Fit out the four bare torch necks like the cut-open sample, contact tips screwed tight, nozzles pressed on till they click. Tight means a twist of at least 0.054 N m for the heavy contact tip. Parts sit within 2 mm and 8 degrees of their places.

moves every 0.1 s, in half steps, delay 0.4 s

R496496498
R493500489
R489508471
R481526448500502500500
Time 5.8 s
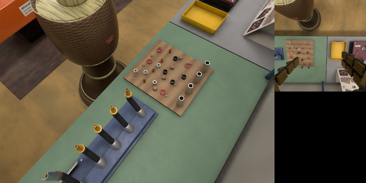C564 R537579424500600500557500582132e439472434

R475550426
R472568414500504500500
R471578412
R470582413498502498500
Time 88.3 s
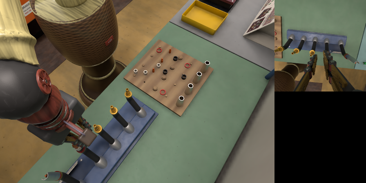C564 R463618280500600499463499407021e439498370

R607532564502414498500
R607536564500414500500
R607540564500416500500
R606542562502420498500
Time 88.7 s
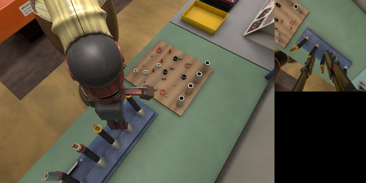C564 R486623293499600499520500402035e450499375

R604546560502424498500
R600552559500430498500
R592560555500436498500
R579564547500446498500
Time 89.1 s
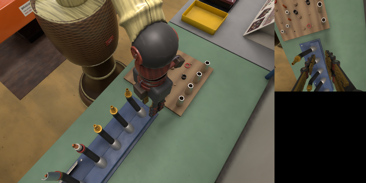C564 R507630304499600499568500427035e459501377

R551558531500468498500
R526544516
R507522505
hold
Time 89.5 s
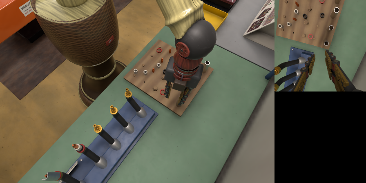C564 R528642316499600499596501471035e472508379

hold
hold
hold
R498500498
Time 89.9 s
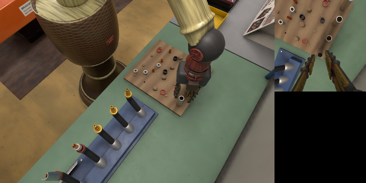C564 R536652321499600499599501485035e478515378

R498500496
hold
R498496500
hold
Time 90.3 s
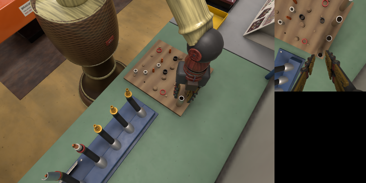C564 R536652321500600499599500485035e478515378

hold
R498500504502500500500
R499504506
R499516506
R498530504
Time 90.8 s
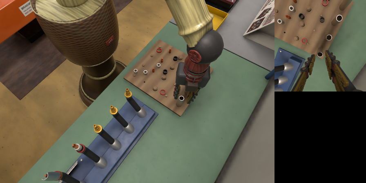C564 R536652320500600499599500485035e478515378

R496546502
R498552500
R498544500
R498528502
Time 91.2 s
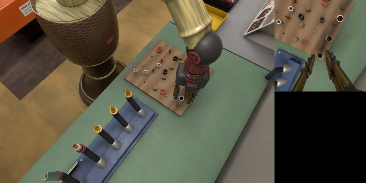C564 R536655321500600500599500485035e478516377

R498510502
hold
R498496500
R498498502500500500477
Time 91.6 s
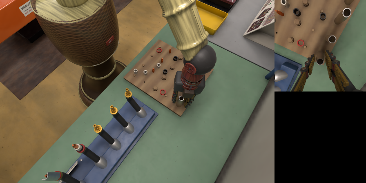C564 R536665321500600500599500485035e481522374

hold
R498496500
hold
hold
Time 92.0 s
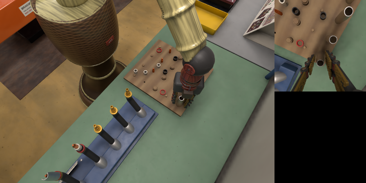C564 R536666321500600500599500485035e482523374

R498496502
hold
hold
hold
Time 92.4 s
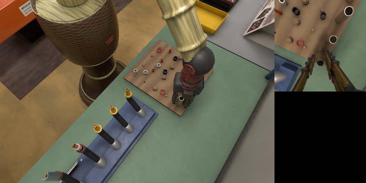C564 R536666321500600500599500485030e482523374

hold
hold
hold
hold
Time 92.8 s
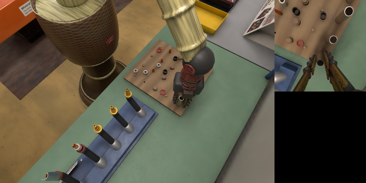C564 R536666321500600500599500485024e482523374

hold
R498496502
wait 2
R496472500500480500500
R492446497500460500500
R468420485500448500500
R441410470500442500500
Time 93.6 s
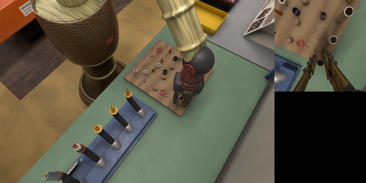C564 R536666321500600500599500485024e482523374

R419410455500436500500
R409418448500432500500
R402428445500428502500
R398432443500426502500
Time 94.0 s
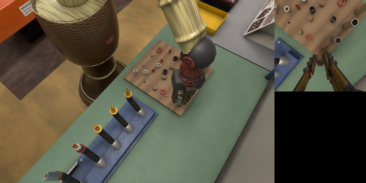C564 R530652318500600500598500520024e474514376

R396436442500424502500
R394438442500422502500
R394442442498422502500
R394444440498424502500
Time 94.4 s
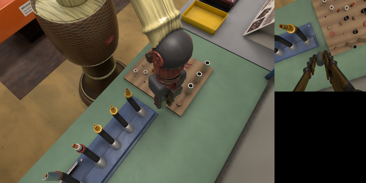C564 R512639308501600500579499561024e464506376

R392444440498426502500
R392448440500430502500
R390454440500434502500
R390458438498438502500
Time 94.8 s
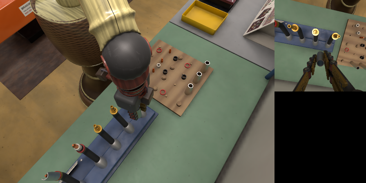C564 R490626295501600500534499594024e451500375

R392464442498444502500
R401470447498454502500
R424488461498472502500
R451504475
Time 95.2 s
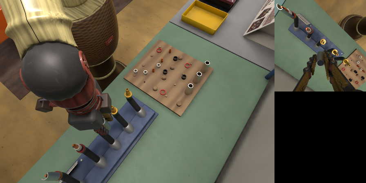C564 R468616282501600501485499599024e440498371

R477506488
hold
hold
hold
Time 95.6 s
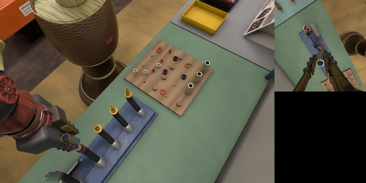C564 R449613272501600500458500591024e432499367

hold
hold
R500500504
R503502506
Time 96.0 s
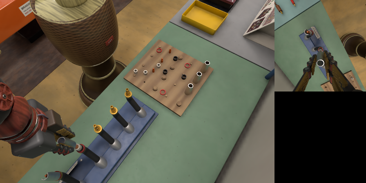C564 R448613271500600500458500591024e431500365

R501512506
R500522504
R498536502
R500542502
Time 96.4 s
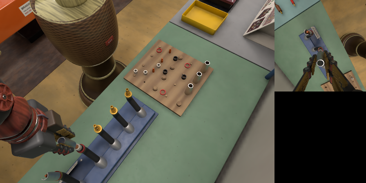C564 R448614271500600500458500591024e431500365

R500538504
R500528504
R498512504
hold
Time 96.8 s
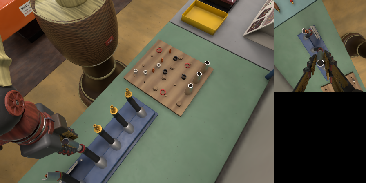C564 R448622271500600500458500591024e432503363

hold
hold
hold
hold
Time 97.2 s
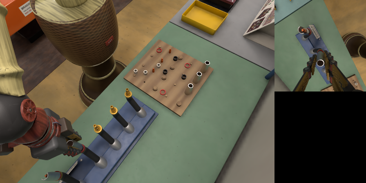C564 R448626271500600500458500591024e432505361

R500496504
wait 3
R500498502
R500502502
R500504502
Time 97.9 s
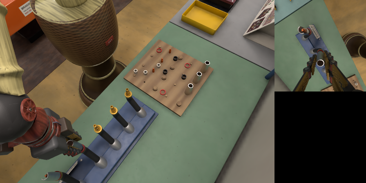C564 R448626271500600500458500591024e432505362

R500508504
R500510504
R500512504
R500510504
R500510504
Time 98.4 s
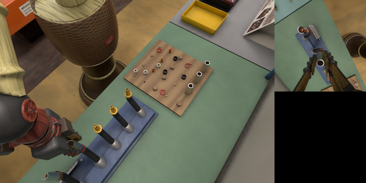C564 R448627271500600500458500591024e432505361

R501514506
R501516506
R501520506
R501524506
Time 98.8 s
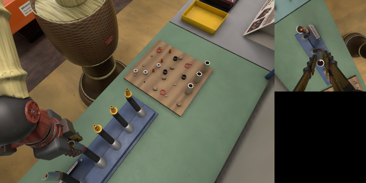C564 R448629271500600500458500591024e432506360

R501522506
hold
hold
R500502504
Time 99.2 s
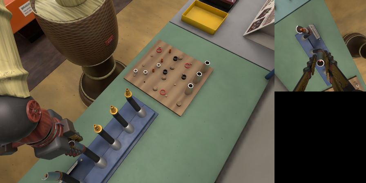C564 R448630271500600499458501591024e432507360

R500492504
R500490504
hold
hold
R500494504
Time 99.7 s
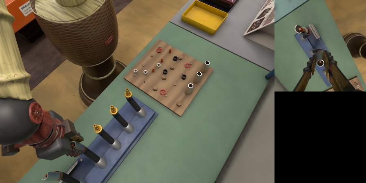C564 R448631271500600500458500591024e432507360

R500496504500500500515
R500498504500500500511
hold
hold
hold
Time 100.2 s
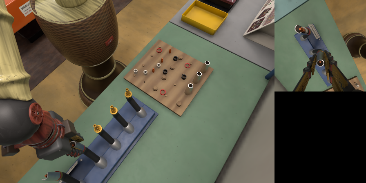C564 R448631271500600500458500591024e432506360

hold
hold
hold
hold
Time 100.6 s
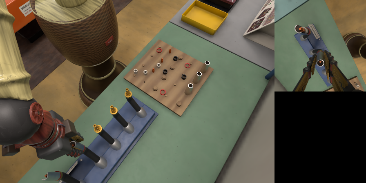C564 R448631271500600500458500591027e432506360

hold
R500472504
R503446506
R513420515500506500500
R529416531500512500500
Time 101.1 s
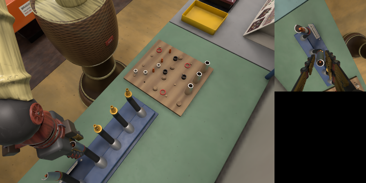C564 R448631271500600500458500591035e432507360

R560436557500516500500
R584470578502518500500
R597496591502520500500
R597506589500522500500
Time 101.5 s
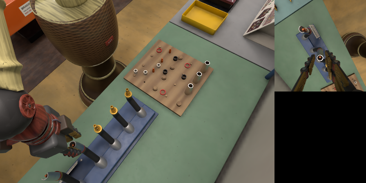C564 R449622272500600500460500592035e432502364

R595514591502524500500
R593518590502524498500
R593528590502524498500
R593534588500524498500
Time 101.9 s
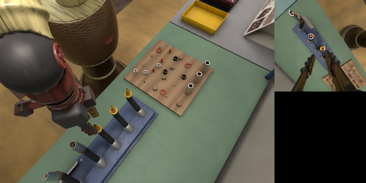C564 R465614286500600500472500596035e438494375

R591542586500524500500
R588552584502524500500
R584562578502524498500
R578574575502524498500
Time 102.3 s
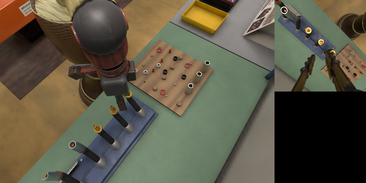C564 R488620307500600500492500600035e448492385

R569586568500522498500
R560598559500520498500
R544606544500516498500
R531606529502514498500
